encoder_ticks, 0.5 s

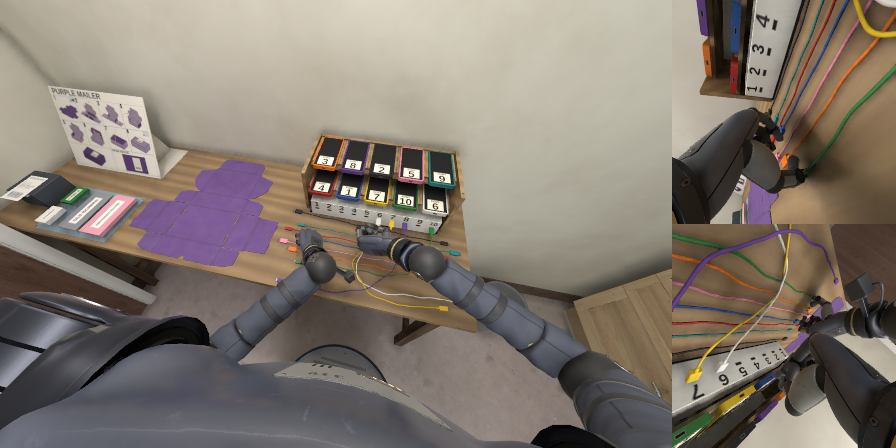R joints 29 34 -63 112 25 -34 -92, 508 11 123, 93 31 -20, -37 76 -53, 0, tips 21 44 80, 17 47 124, 6 43 74, -10 41 66, -22 38 59. L joints -2 12 -34 110 -41 -84 25, 437 206 18, 4 58 -81, -100 -2 -7, 17, tips 26 -23 108, 17 -67 108, 6 -44 74, -10 -40 66, -22 -39 59. Torso joints 766. Base. Head 14 55. Camera 121 16 666, 56 14 -82, 24 -97 0
2383,2432,1327,3322,2333,1659,1005,0,21,44,80,17,47,124,6,43,74,-10,41,66,-22,38,59,2022,2189,1659,3294,1581,1095,2329,17,26,-23,108,17,-67,108,6,-44,74,-10,-40,66,-22,-39,59,766,0,0,2048,2205,2674

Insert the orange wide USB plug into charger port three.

2382,2433,1327,3321,2333,1661,1004,0,21,44,80,17,48,125,6,43,75,-10,41,66,-22,38,59,2005,2238,1704,3339,1626,1106,2307,13,18,-27,106,17,-67,108,6,-44,74,-10,-40,66,-22,-39,60,766,0,0,2048,2207,2673
